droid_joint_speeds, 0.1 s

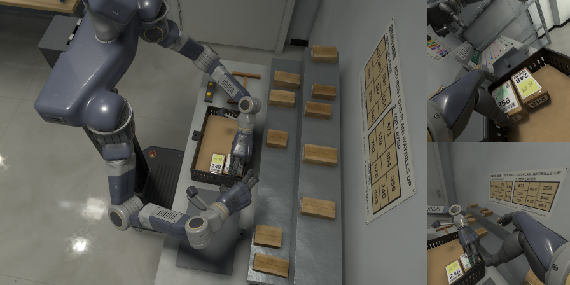R joints 73 39 -50 93 100 -85 -23, 455 -241 312, -1 71 -71, 81 42 42, 91, tips 15 -6 124, 23 99 126, 7 100 125, -10 40 66, -21 39 60. L joints 21 40 -69 75 81 -60 -60, 437 -87 115, -1 -26 -96, 4 96 -26, 96, tips 15 11 123, 23 -103 125, 6 -105 125, -10 -40 66, -21 -39 60. Torso joints 654. Base. Camera 448 -649 1312, -8 47 -88, 98 18 0

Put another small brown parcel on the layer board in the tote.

[0.00, 0.00, 0.00, 0.00, 0.00, 0.00, 0.00, 0.05, 0.000, 0.000, 0.000, 0.000, 0.000, 0.000, 0.000, 0.000, 0.000, 0.000, 0.000, 0.000, 0.000, 0.000, 0.000, -0.08, 0.01, 0.01, -0.03, -0.01, 0.05, 0.04, 0.00, 0.000, 0.000, 0.000, 0.000, 0.000, 0.000, 0.000, 0.000, 0.000, 0.000, 0.000, 0.000, 0.000, 0.000, 0.000, 0.000, 0.000, 0.000, 0.00]
